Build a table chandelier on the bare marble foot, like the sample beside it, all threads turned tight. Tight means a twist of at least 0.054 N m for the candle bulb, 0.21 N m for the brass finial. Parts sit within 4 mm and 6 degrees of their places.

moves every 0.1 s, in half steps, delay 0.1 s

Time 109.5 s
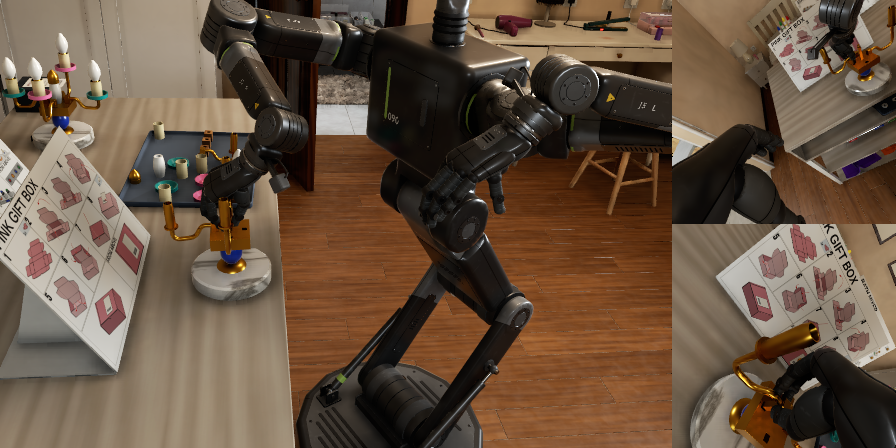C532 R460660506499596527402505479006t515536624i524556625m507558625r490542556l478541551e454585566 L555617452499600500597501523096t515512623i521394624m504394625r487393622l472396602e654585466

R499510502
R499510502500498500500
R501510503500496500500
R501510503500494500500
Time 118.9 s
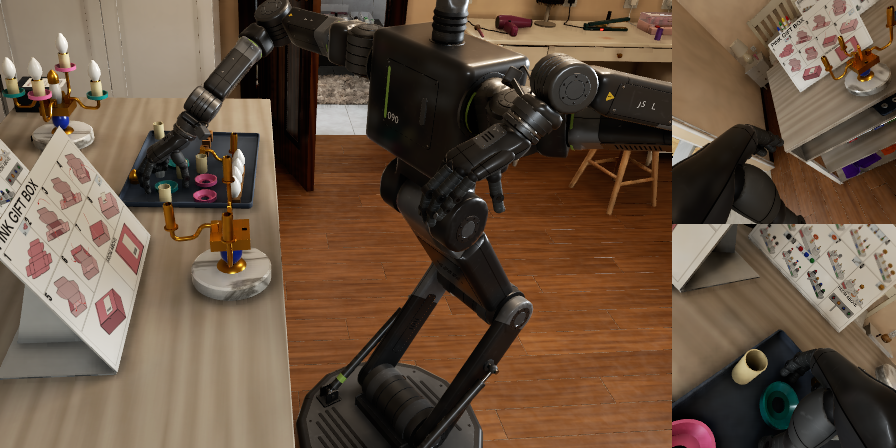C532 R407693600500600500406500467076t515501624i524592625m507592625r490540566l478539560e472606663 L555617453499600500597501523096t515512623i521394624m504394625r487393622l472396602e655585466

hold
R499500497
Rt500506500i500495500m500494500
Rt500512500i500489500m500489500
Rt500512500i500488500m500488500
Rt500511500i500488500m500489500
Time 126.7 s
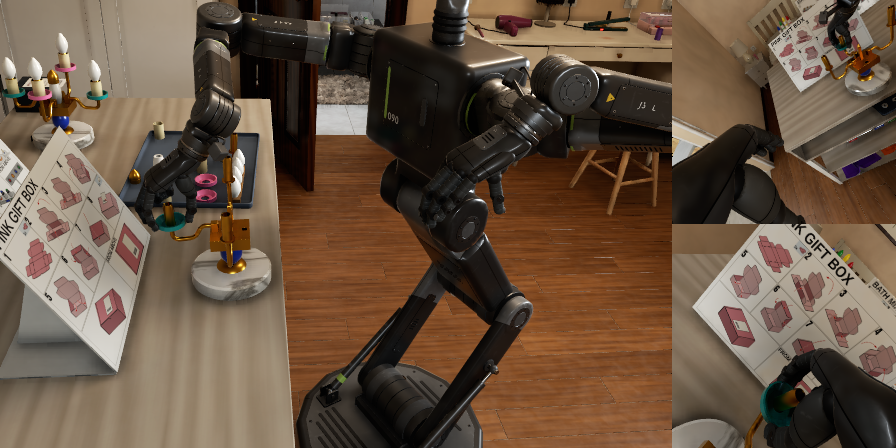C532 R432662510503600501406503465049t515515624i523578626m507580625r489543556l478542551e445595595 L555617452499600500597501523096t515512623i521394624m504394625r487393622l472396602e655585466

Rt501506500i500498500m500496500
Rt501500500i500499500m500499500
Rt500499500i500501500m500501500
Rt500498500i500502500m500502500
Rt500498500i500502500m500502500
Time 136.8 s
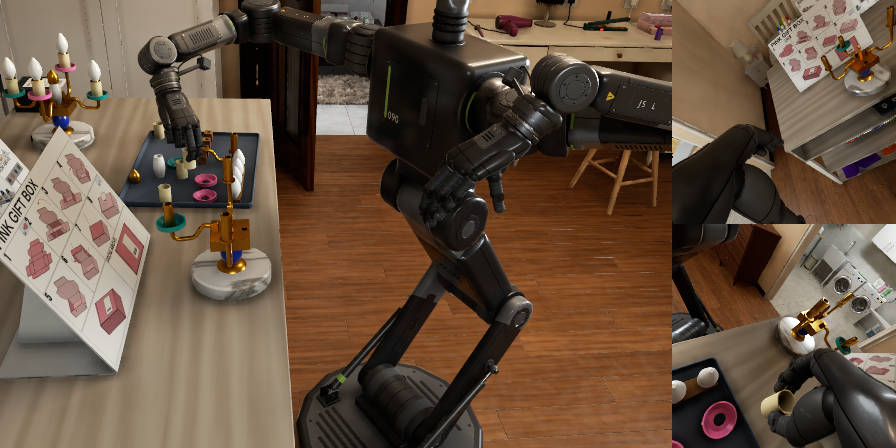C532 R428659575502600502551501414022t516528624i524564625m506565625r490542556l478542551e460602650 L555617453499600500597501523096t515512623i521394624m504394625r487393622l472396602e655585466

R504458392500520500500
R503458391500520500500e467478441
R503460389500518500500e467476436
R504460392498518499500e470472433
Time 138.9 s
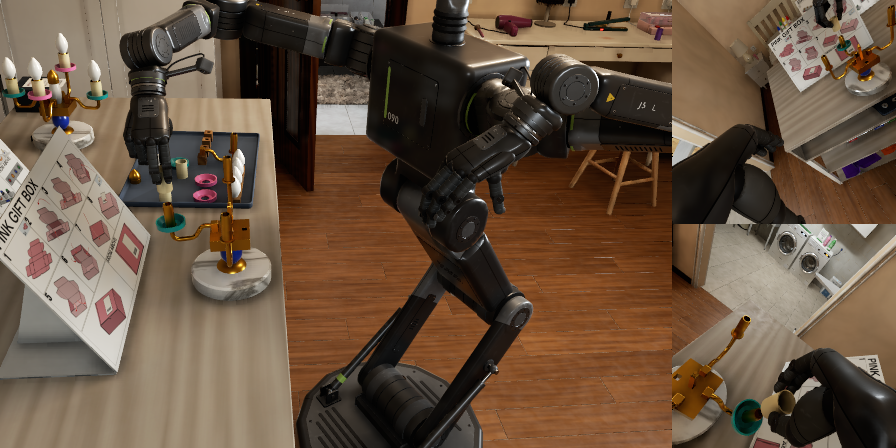C532 R431637510503600501514501401022t515528624i524564625m506566625r490543556l478542551e446588607 L555617452499600500597501523096t515512623i521394624m504394625r487393622l472396602e655585466

hold
R500514506496502501500
R503530509
R503540509496500501500
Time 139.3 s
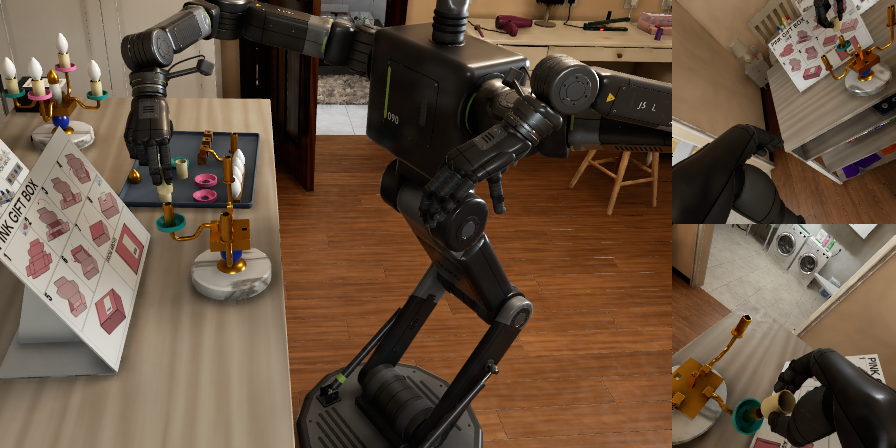C532 R431640510503600499513499401022t515528624i524564625m506566625r490543556l478542551e446590609 L555617452499600500597501523096t515512623i521394624m504394625r487393622l472396602e655585466

R501536504
R499536504
R499536502
R502542501e498516499
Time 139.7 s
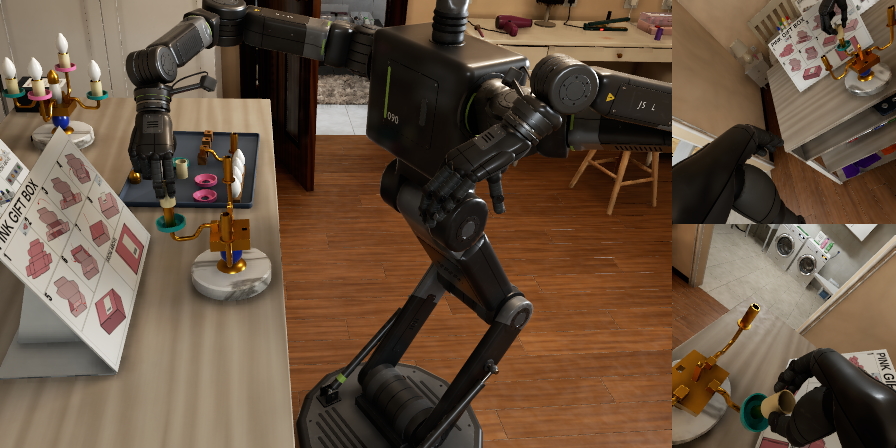C532 R432647511503600498514498401022t515528624i524564625m506566625r490543556l478542551e445594610 L555617452499600500597501523096t515512623i521394624m504394625r487393622l472396602e655585466

R502544501t501507498i499497499m501495498e499512497
R502540501
R499528502
R499514502
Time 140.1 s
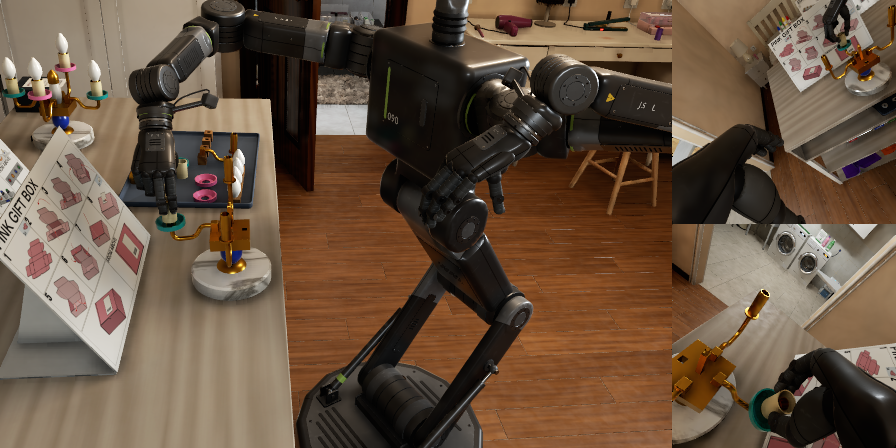C532 R432655511503600499514498401022t515528624i523564624m507565625r490543556l478542551e445596609 L555617452499600500597501523096t515512623i521394624m504394625r487393622l472396602e655585466

hold
hold
hold
Rt500504499i500499500m500498499
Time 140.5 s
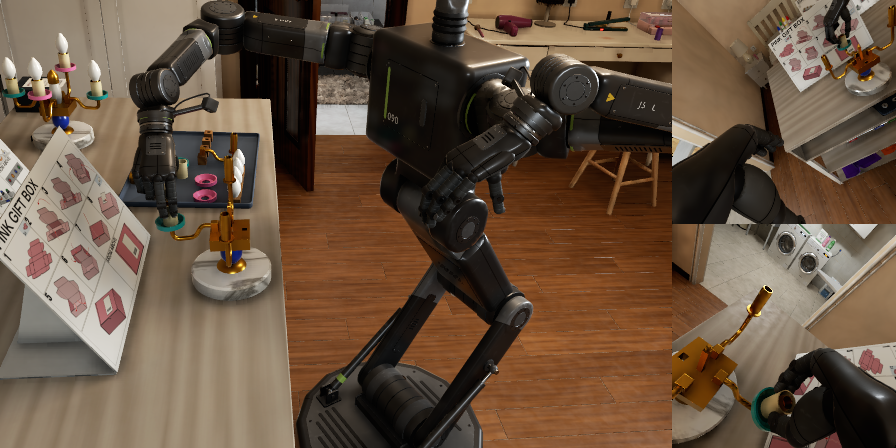C532 R432656511503600498514498401022t515528624i523564624m507565625r490543556l478542551e445597609 L555617452499600500597501523096t515512623i521394624m504394625r487393622l472396602e655585466

Rt500501500i500500501m500499500
Rt500499500i500501500m500501500
Rt500498500i500502500m500502500
Rt500498500m500502500
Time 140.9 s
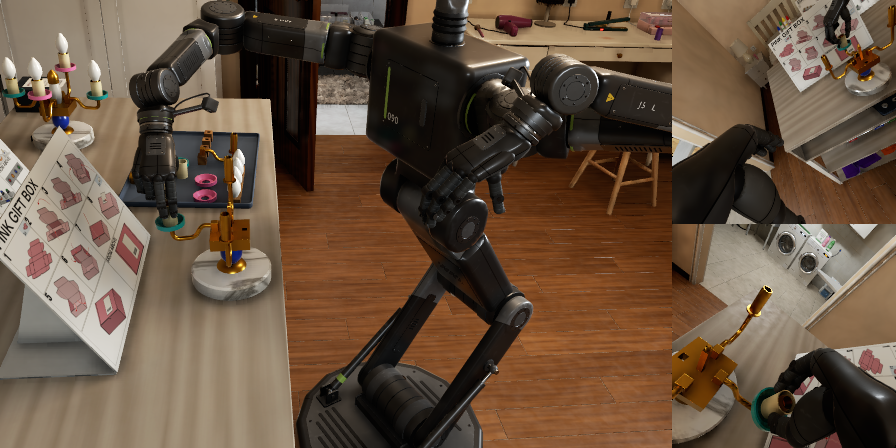C532 R432656511503600498514498401025t515526624i523565625m507567625r490543556l478542551e445597609 L555617452499600500597501523096t515512623i521394624m504394625r487393622l472396602e655585466

Rt500497500i500503500m500503500
Rt500495500i500506500m500505500r500500503l500499503
Ri500506500r500499504
Rr500497504l501498506
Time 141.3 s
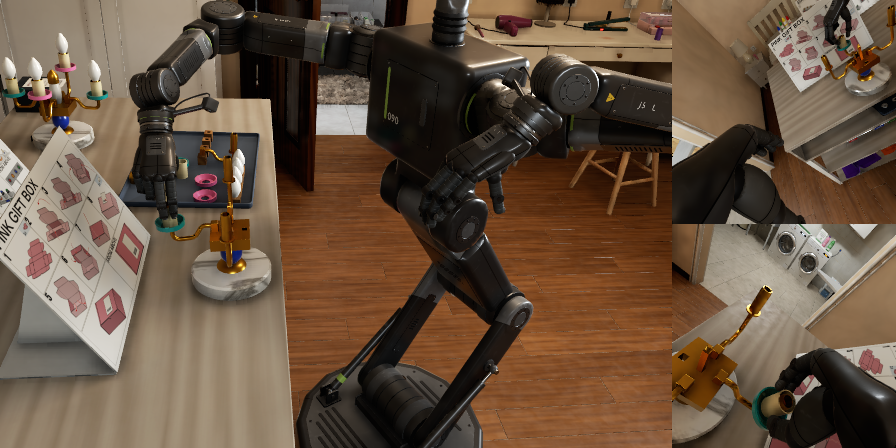C532 R432656511503600498514498401034t515522624i523571625m507572625r490542559l478541553e445597609 L555617452499600500597501523096t515512623i521394624m504394625r487393622l472396602e655585466

Ri500502500r500498505
Rt500499500m499501500r500499505l500500503
Rl500500502
R500494500l500500502
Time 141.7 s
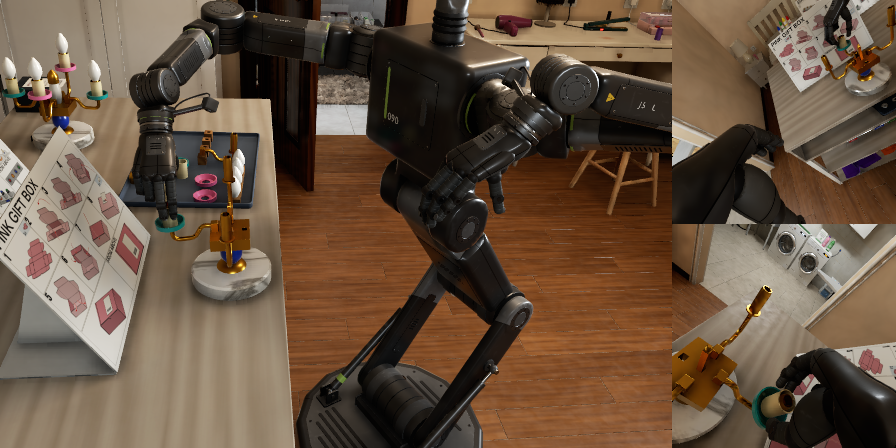C532 R432656511503600498514498401037t515521624i523572625m506573625r490540564l478540558e445597609 L555617452499600500597501523096t515512623i521394624m504394625r487393622l472396602e655585466

R500484500r500500502
R499472504
R497466514499500502500
R498466525
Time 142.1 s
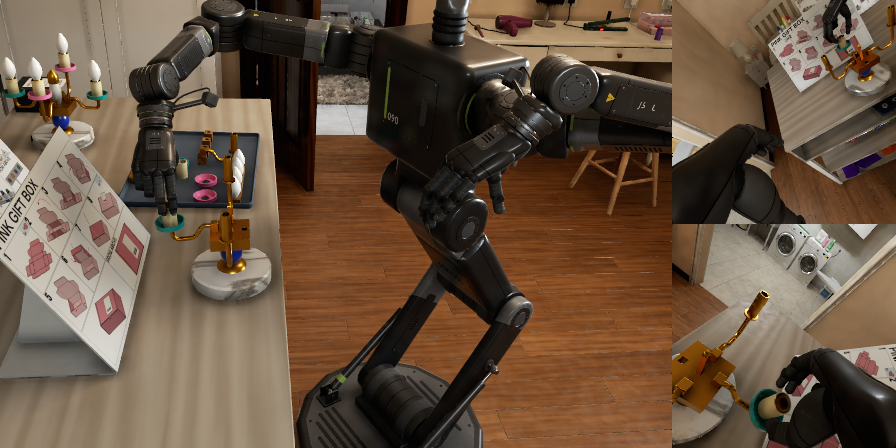C532 R432651512502600498514498401038t515521624i523573625m506573625r490540566l478539559e445595610 L555617452499600500597501523096t515512623i521394624m504394625r487393622l472396602e655585466

R498472531499500502500
R497482527499500502500
R497492516
hold
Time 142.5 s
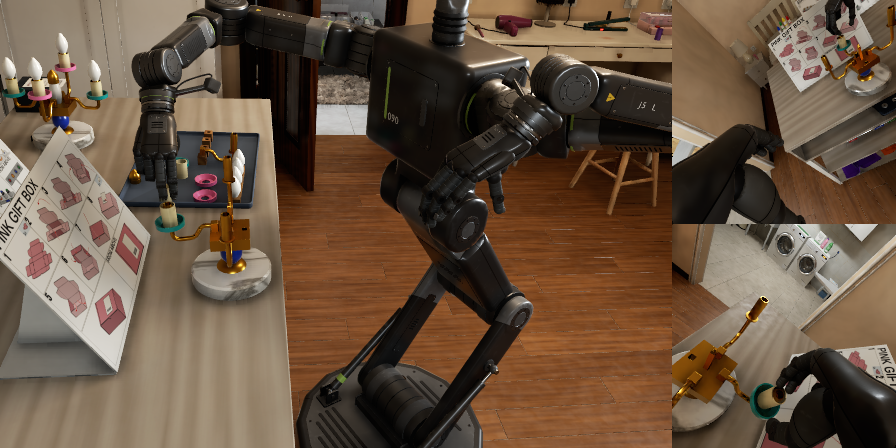C532 R432648517501600498514498401038t515521624i523573625m506573625r490540566l478539559e446594615 L555617453499600500597501523096t515512623i521394624m504394625r487393622l472396602e655585466

hold
hold
hold
R499498523499500502500t500502500i500499500m500497500
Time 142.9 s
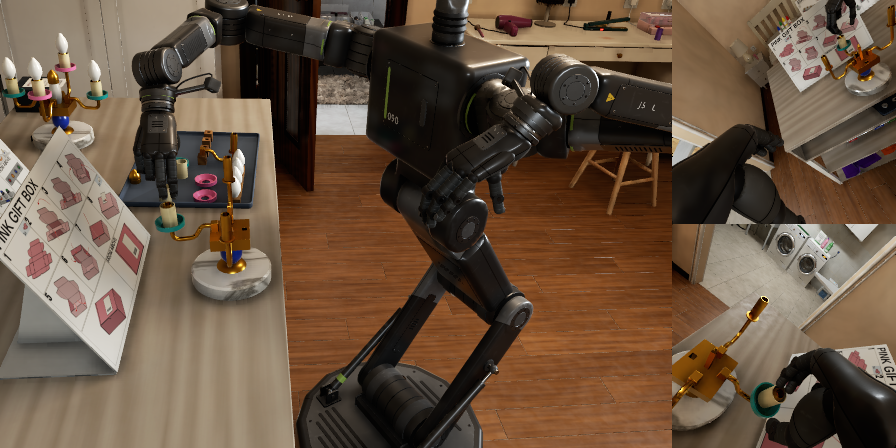C532 R432648516501600498514498401038t515521624i523573625m506573625r490540566l478539559e446594615 L555617452499600500597501523096t515512623i521394624m504394625r487393622l472396602e655585466

R498500550499500504500t500505500i500497500m500495500
R494504580500500506500e519498576
R494510599500500506500t500504500i500497500m500495500e526502587
R494514612499500508500t500503500i500497500
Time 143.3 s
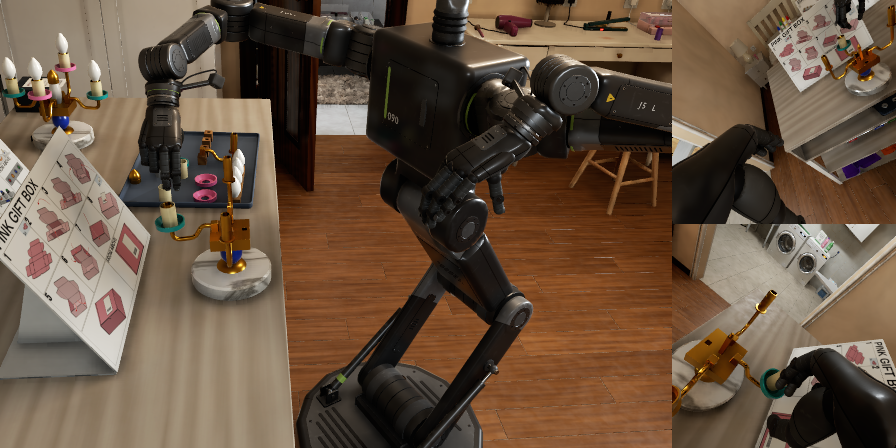C532 R431648530497600498514498401029t515525624i523570625m506568625r490540566l478539559e449594628 L555617452499600500597501523096t515512623i521394624m504394625r487393622l472396602e655584466

R495520616499498508500t500503500i500497500
R493520616499498508500i500497500
R494522614501498509500t500502499i501500500m500498499
R493522616501500511500t500501500i500500501m500499500
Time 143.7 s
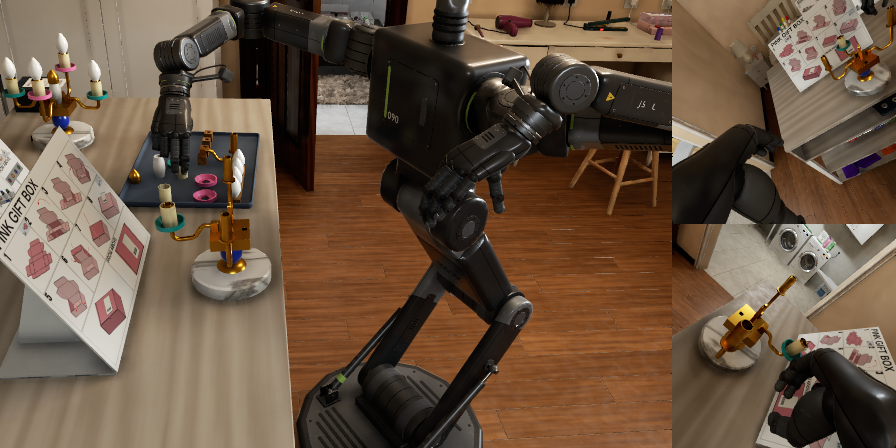C532 R430653553490599497515498401023t515528624i523566625m506566625r490540566l478539559e459599648 L555617453499600500597501523096t515512623i521394624m504394625r487393622l472396602e655585466

R494524614499500508500t500501500i500501500
R494522614499500508500t500505499i499498499m500498499r500500498l501500499
R494524614501498509500t500500501i500498500m500501500r499500500l501500501
R494524614501498509500t500502500i500498500m500499500l500499500
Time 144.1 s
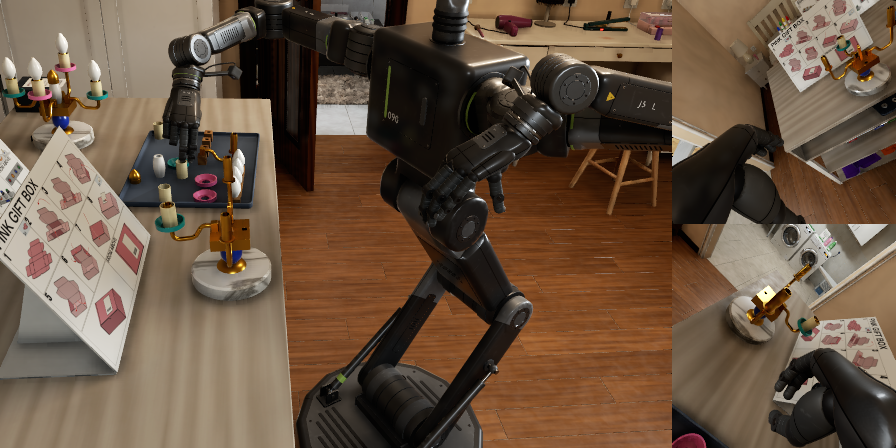C532 R428657576484599496515499401019t515531624i523566625m506564624r490540565l479539559e473603664 L555617453499600500597501523096t515512623i521394624m504394625r487393622l472396602e655585466

R492524613499500508500t500505499i500497500m500497500r500501498l500500499
R492526613499500508500t500498500i501500500m500501500r500501500l500500501e577516547
R492526613499500508500r500500501l500500501e575518540
R492526613501498509500i500502501e569520534
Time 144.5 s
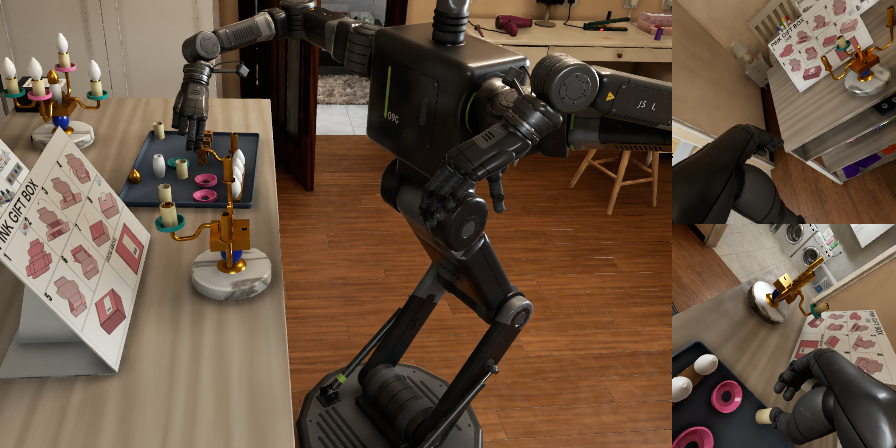C532 R427662599478597495516499401020t515530624i524565625m506565625r490541566l479539560e488606674 L555617453499600500597501523096t515512623i521394624m504394625r487393622l472396602e654585466

R492526613501498511500
R492528611501500511500
R495528610499500508500
R494528606499500508500
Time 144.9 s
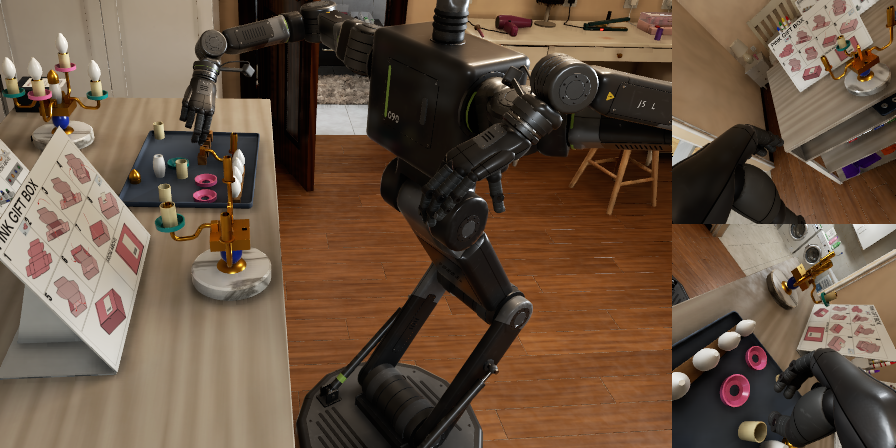C532 R426668622471596495516499401023t515528624i523566626m506566625r490540566l478539560e500609679 L555617453499600500597501523096t515512623i521394624m504394625r487393622l472396602e655584466

R495528597500498506500
R494524576500498506500
R495520553501500504500
R496512524
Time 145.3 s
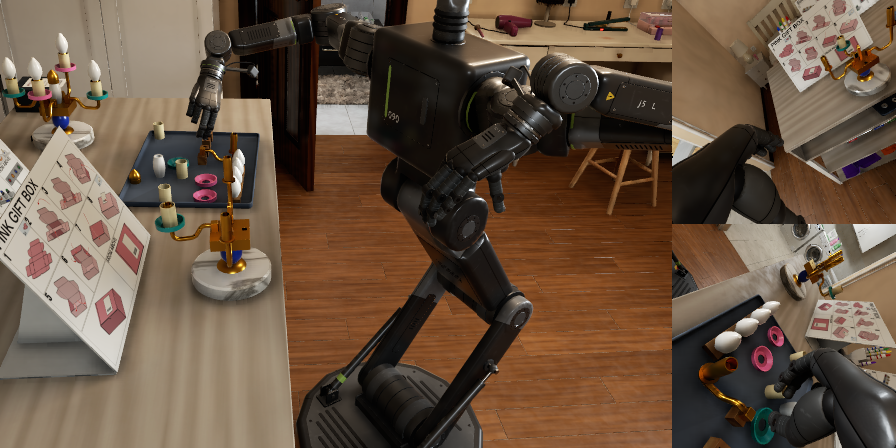C532 R425673638467594493517499401023t515528624i523566626m506566625r490540566l478539560e505611680 L555617453499600500597501523096t515512623i521394624m504394625r487393622l472396602e654584466

R497504508502500501500
R499498497
hold
hold
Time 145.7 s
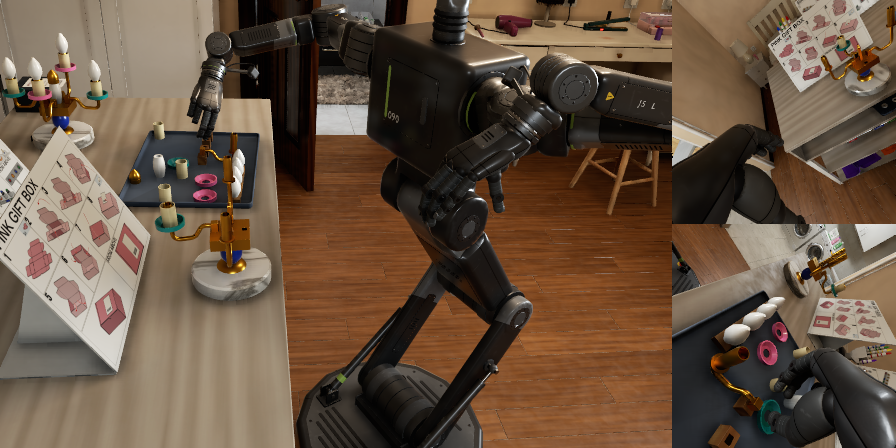C532 R425674639466594494517500401023t515528624i523566626m506566625r490540566l478539560e505611680 L555617453499600500597501523096t515512623i521394624m504394625r487393622l472396602e654584466

hold
hold
R499498496
R498498493
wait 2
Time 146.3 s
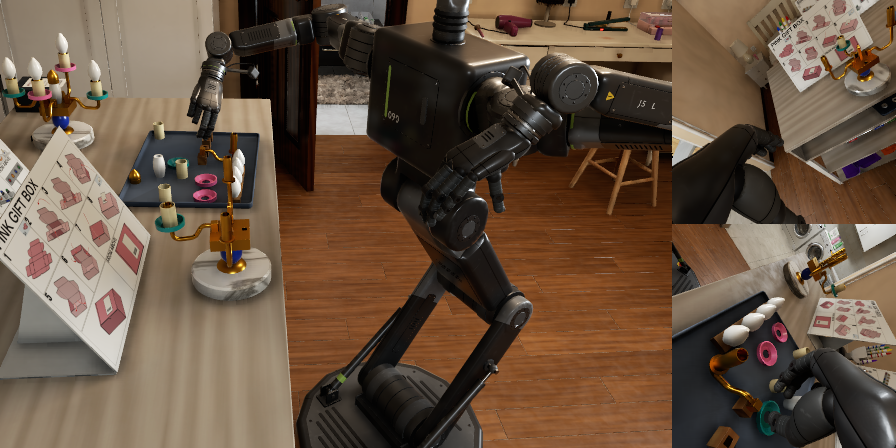C532 R424673639467594494517500401023t515528624i523566626m506566625r490540566l478539560e505611680 L555617453499600500597501523096t515512623i521394624m504394625r487393622l472396602e654584466

hold
R502516501500502500500
R506534502
R506548502e504514499
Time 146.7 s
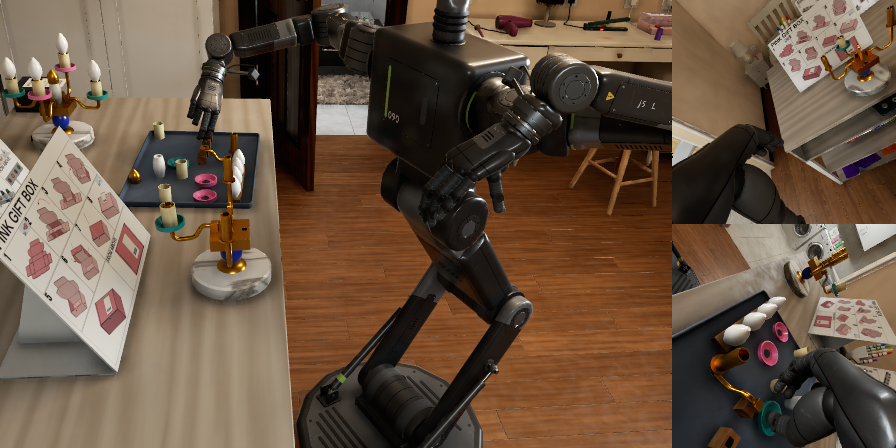C532 R425677639467594494516500401023t515528624i523566626m506566625r490540566l478539560e505611680 L555617453499600500597501523096t515512623i521394624m504394625r487393622l472396602e654584466

R502550501e494510498
R498542499e492506497
R498532499502500501500e492504497
R499514497
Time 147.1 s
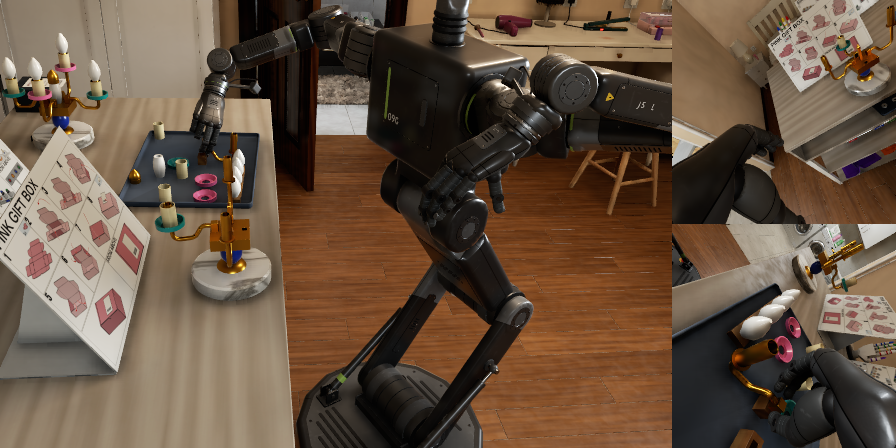C532 R425685639466594494516500401023t515528624i523566626m506566625r490540566l478539560e504613680 L555617453499600500597501523096t515512623i521394624m504394625r487393622l472396602e654585466

hold
hold
hold
Rt500503500i500496499m500498500
Rt500505500i500493499m500496500
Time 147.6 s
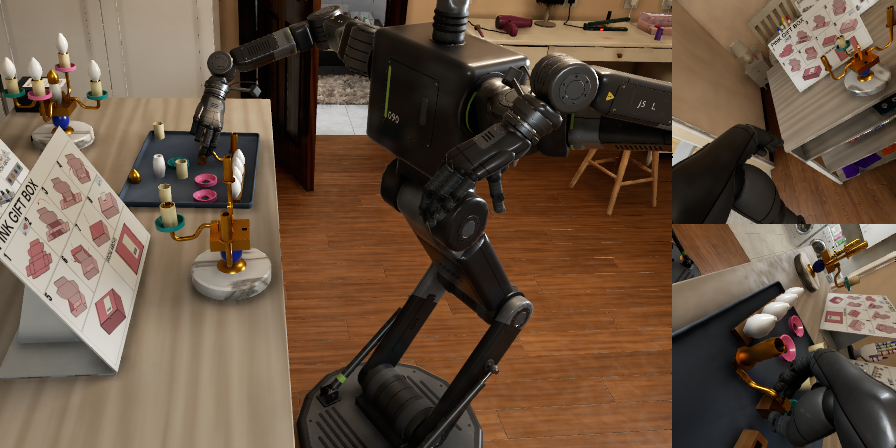C532 R425686640466594495516500401022t515529624i523565626m506565625r490540566l478539560e504613680 L555617453499600500597501523096t515512623i521394624m504394625r487393622l472396602e654585466

Rt500505500
Rt500504500i500496500m500496500
Rt500504500i500496500m500496500
Rt500504500i500496500m500496500
